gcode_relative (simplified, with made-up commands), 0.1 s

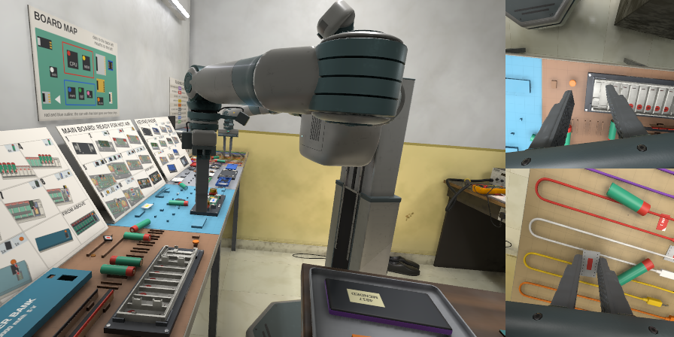R 291 -899 38, 0 0 -100, 99 -11 0, 24. L 504 280 132, 0 0 -100, 1 100 0, 50. Base. Camera 533 894 352, -22 -95 -21, -97 21 7

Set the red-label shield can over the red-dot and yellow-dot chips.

T1 G91 G1 X0.0 Y0.0 Z0.0 A0.0 B0.0 C0.0 S0.3
